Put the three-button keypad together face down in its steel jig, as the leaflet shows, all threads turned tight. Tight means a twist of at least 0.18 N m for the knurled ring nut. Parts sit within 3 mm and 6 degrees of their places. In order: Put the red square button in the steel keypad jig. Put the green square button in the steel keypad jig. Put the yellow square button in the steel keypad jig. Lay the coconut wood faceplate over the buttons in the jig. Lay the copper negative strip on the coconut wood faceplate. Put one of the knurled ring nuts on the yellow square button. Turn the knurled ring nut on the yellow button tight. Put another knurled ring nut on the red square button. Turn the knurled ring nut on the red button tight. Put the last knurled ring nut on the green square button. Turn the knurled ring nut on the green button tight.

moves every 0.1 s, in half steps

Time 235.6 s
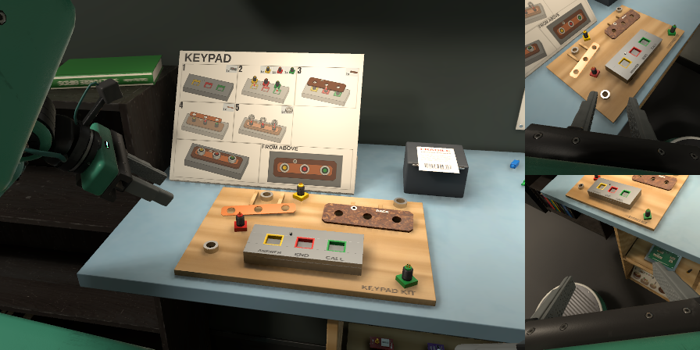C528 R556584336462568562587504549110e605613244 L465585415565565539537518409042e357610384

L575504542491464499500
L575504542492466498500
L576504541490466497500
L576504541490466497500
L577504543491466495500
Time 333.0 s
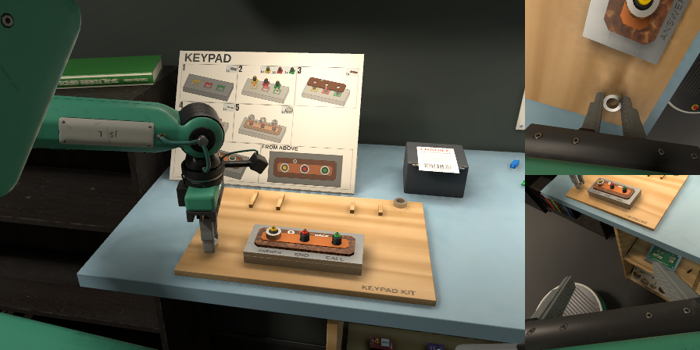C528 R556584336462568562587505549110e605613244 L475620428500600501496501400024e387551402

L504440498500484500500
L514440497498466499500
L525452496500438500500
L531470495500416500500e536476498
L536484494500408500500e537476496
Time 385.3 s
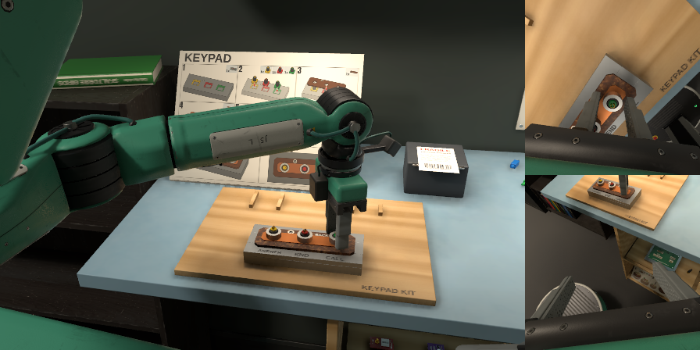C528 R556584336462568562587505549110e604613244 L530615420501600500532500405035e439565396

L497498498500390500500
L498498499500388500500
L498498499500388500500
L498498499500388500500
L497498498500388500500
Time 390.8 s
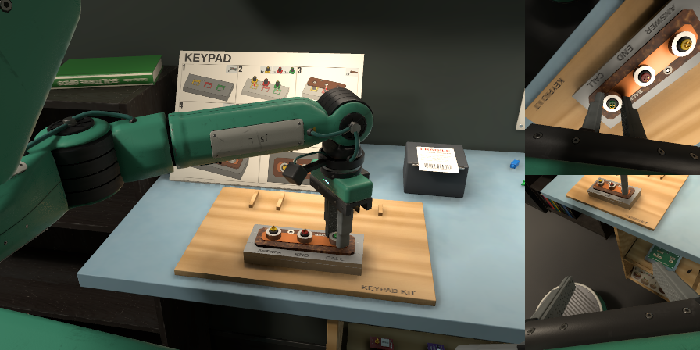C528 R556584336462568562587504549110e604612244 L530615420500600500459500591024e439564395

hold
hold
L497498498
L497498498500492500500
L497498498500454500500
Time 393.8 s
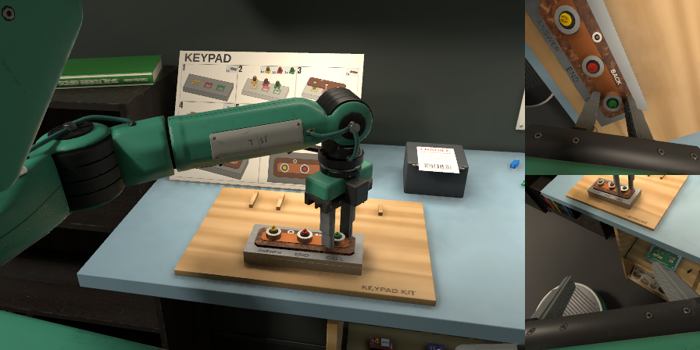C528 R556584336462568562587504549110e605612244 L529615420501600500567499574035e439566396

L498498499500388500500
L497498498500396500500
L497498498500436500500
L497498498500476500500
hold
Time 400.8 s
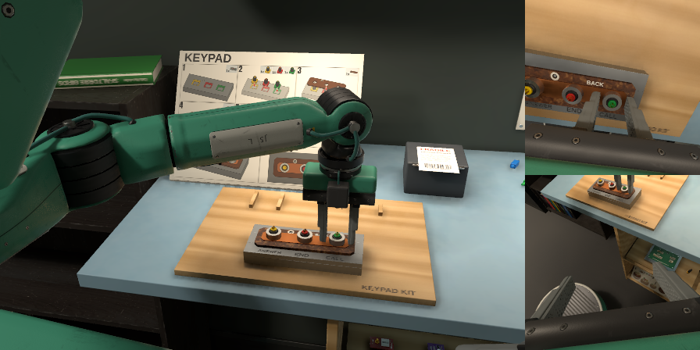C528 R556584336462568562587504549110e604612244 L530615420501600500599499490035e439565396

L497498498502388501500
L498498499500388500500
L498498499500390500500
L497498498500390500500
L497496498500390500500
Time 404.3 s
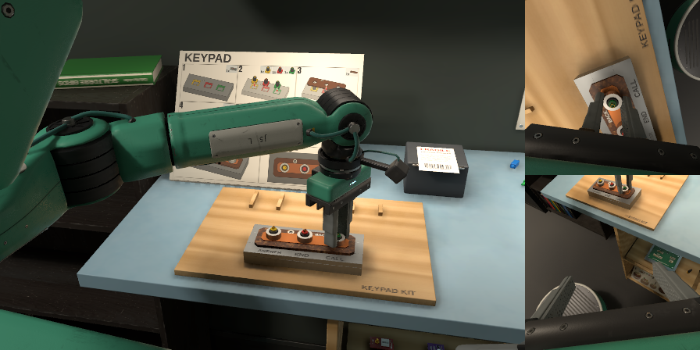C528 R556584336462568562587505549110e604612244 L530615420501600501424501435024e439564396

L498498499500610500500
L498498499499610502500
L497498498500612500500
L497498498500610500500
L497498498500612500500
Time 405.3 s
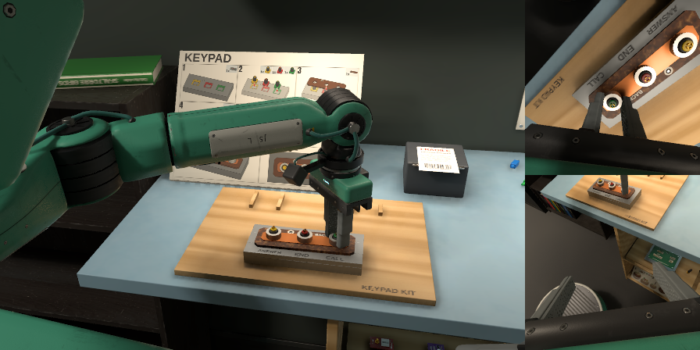C528 R556584336462568562587504549110e604612244 L530615420501600500458500591024e439564396

hold
hold
L497498498500500500511
hold
hold
hold
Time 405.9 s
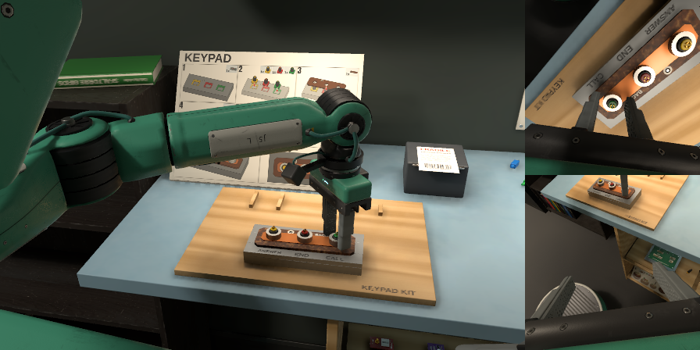C528 R556584336462568562587504549110e604612244 L529615420501600500459500591035e438564396

L498498499500492500500
L498498499500454500500e507508497
L498498499500416500500
L498498499500398500500
L497496498500392500500
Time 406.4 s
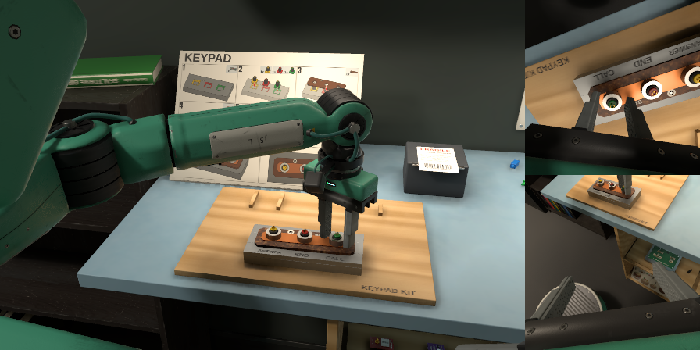C528 R556584336462568562587505549110e605612244 L530615420501600500419500558035e439564396

L497498498500392500500
L498498499500392500500
L499500497500392500500
L497500498500394500500
L497498498500394500500
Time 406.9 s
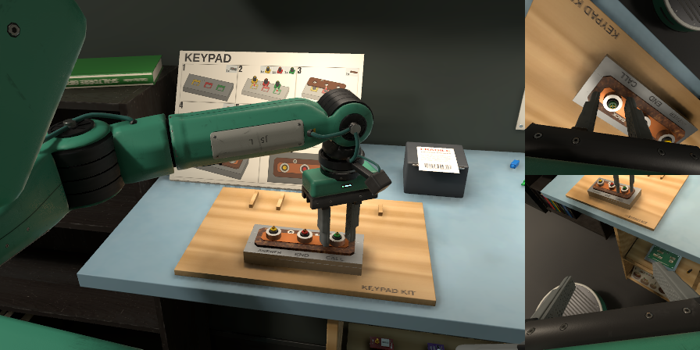C528 R556584336462568562587504549110e605612244 L530615420500600500407500463035e439564396

L497498498500392500500
L498498499500392500500
L498498499500394500500
L498498499502392501500e502508497
L497498498502392501500
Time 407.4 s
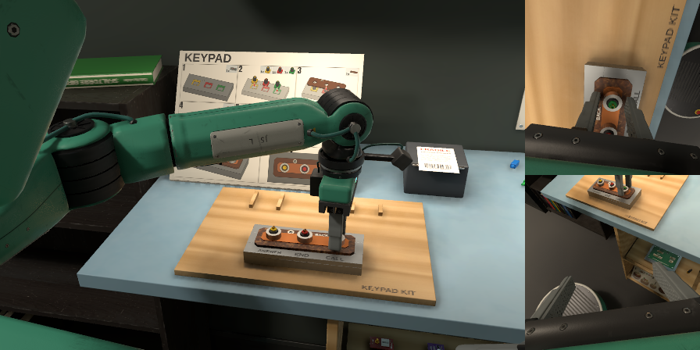C528 R556584336462568562587504549110e605612244 L530615420500600500482500402035e439565395

L497498498501392498500
L498498499501392498500
L498498499500394500500
L497498498500392500500
L497498498500392500500
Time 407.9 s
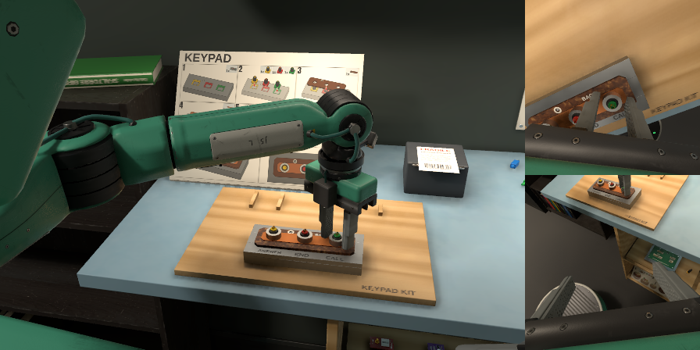C528 R556584336462568562587504549110e605612244 L530615420501600500574500433035e439565396

L498498499500394500500
L498498499500394500500
L497498498500402500500
L497498498500436500500
hold
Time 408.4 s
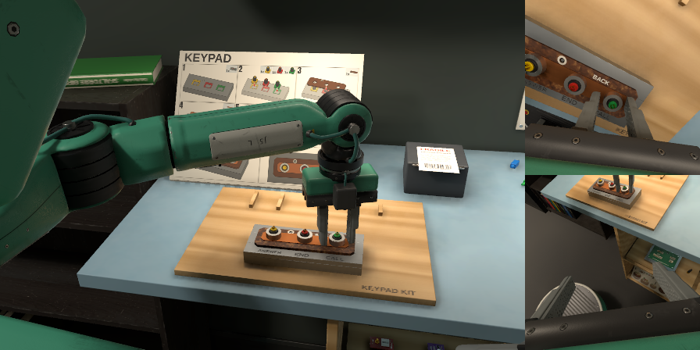C528 R556584336462568562587504549110e605612244 L529615420501600500599499513035e439565396

hold
L498496499500500500465
hold
hold
hold
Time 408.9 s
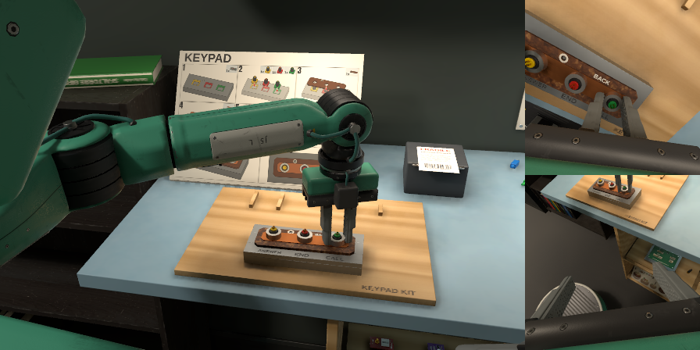C528 R556584336462568562587504549110e605612244 L530615420500600500599499514025e439565396

L497498498500508500500
L497498498500544500500
L497498498500582500500
L497498498501600498500
L497498498501604498500
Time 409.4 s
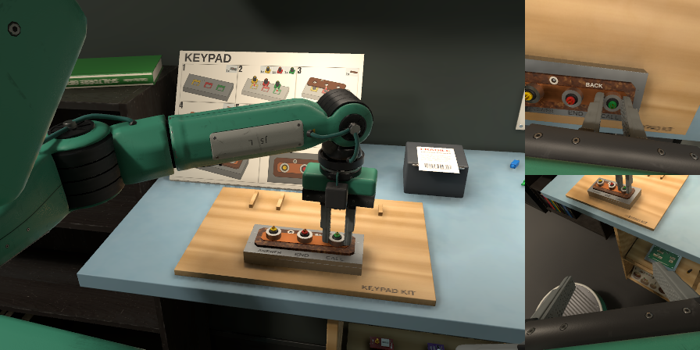C528 R556584336462568562587505549110e605612244 L530615420501600501593500464025e439565396

L497498498500604500500
L498498499500604500500
L498498499500602500500
L497498498500602500500
L497498498500602500500
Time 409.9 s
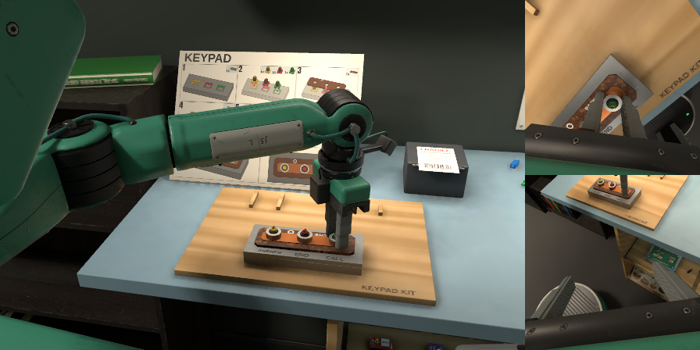C528 R556584336462568562587504549110e605612244 L530615420501600501532500405025e439565396

L497498498500604500500
L497498498500606500500
L497500498500598500500
L498500499500562500500
L498498499498522499500
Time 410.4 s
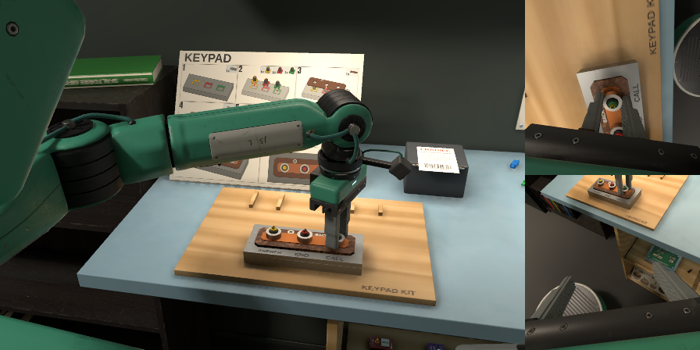C528 R556584336462568562587504549110e605612244 L530615420501600501443501418025e439565396

hold
hold
L497498498500546500500
L497498498500586500500
L498498499500566500500
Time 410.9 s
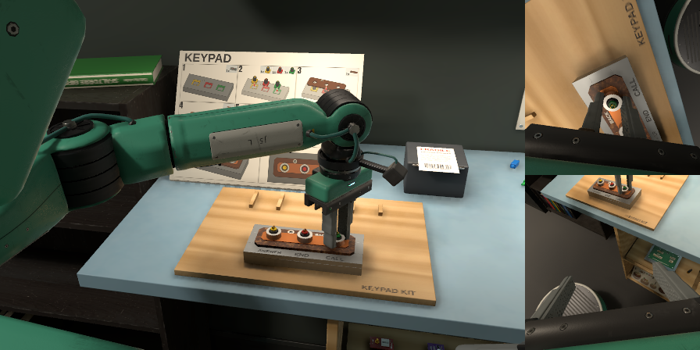C528 R556584336462568562587504549110e605612244 L529615420501600500420501440025e439565396

L498498499500526500500
hold
hold
L497498498501524498500
L497498498501544498500
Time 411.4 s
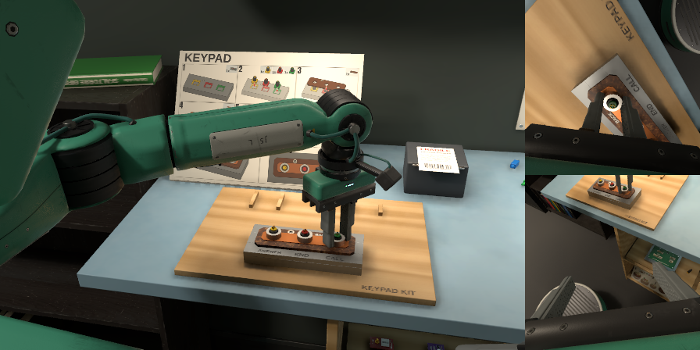C528 R556584336462568562587504549110e605612244 L529615420501600500411501454024e439565396

L498498499500536500500
hold
hold
hold
L498498496500536500500
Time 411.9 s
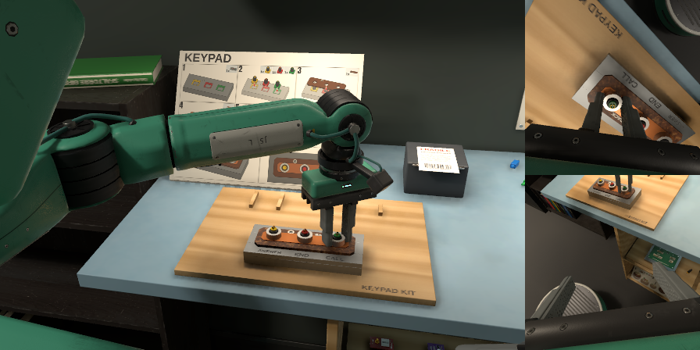C528 R556584336462568562587504549110e605612244 L530615420501600500405501467025e439565396

L498498496500572500500
L497498498500584500500
L498498499500578500500
L498498499500550500500
hold
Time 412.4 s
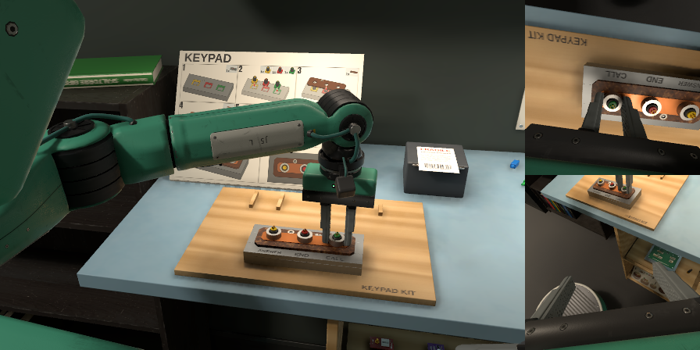C528 R556584336462568562587504549110e605612244 L530615420500600500404500528025e439565395

hold
hold
L498498499501502498510
hold
hold
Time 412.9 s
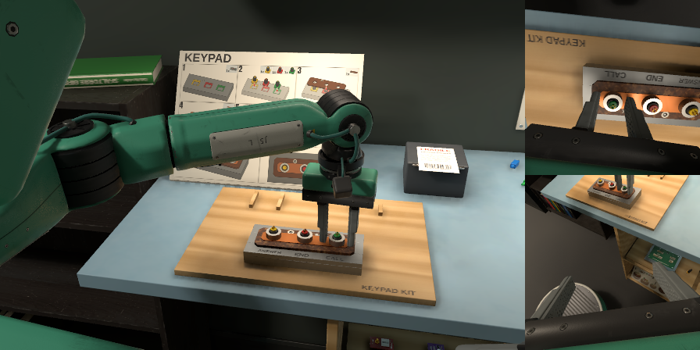C528 R556584336462568562587504549110e605612244 L530615420501600501404501530035e439565396

hold
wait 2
L497474498
L497448498
L497424498
L497412498
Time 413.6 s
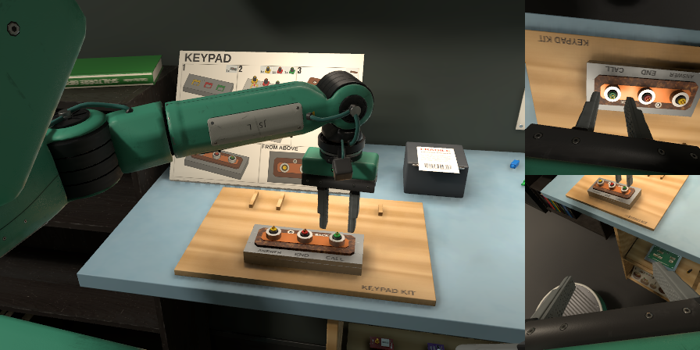C528 R556584336462568562587504549110e605612244 L530606420501600501405501530035e439560395

L493402496
L485406494
L460430481
L437458469
L431482471
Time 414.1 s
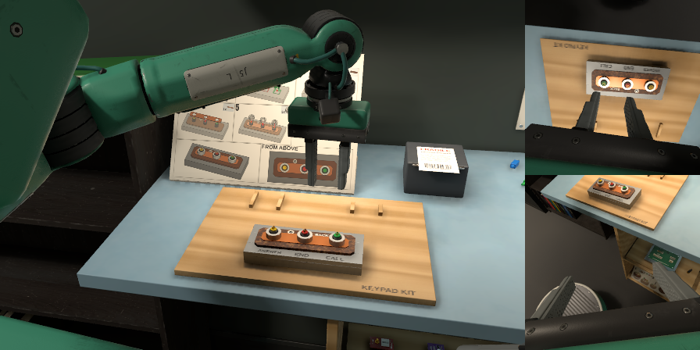C528 R556584336462568562587505549110e605612244 L522586416501600501405501530035e432549397

L445494474
L468500483
hold
hold
hold
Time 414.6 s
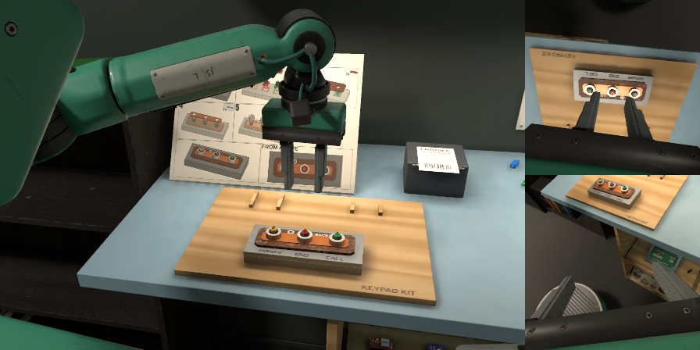C528 R556584336462568562587505549110e605613244 L515585412501600501405501530035e424550399

hold
hold
hold
hold
hold
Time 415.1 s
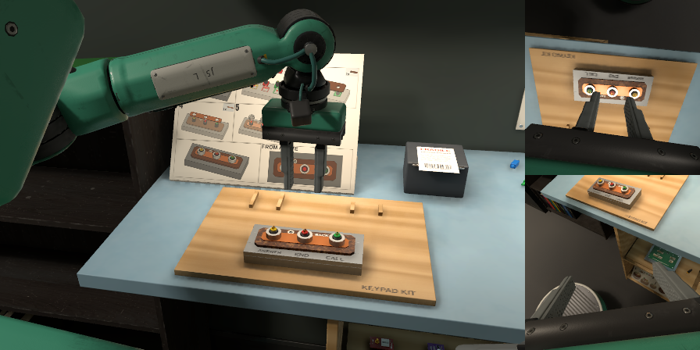C528 R556584336462568562587504549110e605612244 L515585412501600500404501530035e424550399

hold
hold
hold
hold
hold
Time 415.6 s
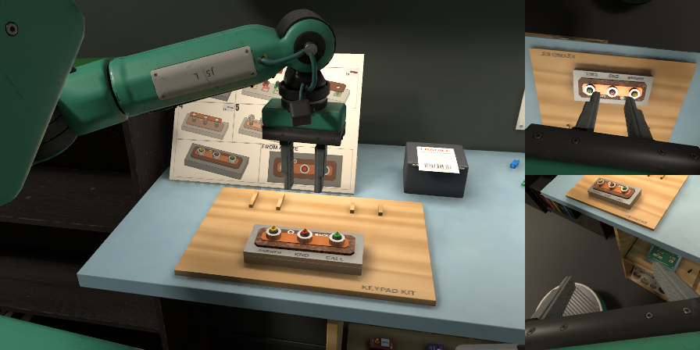C528 R556584336462568562587504549110e605612244 L515585412501600500404501530035e424550399

done
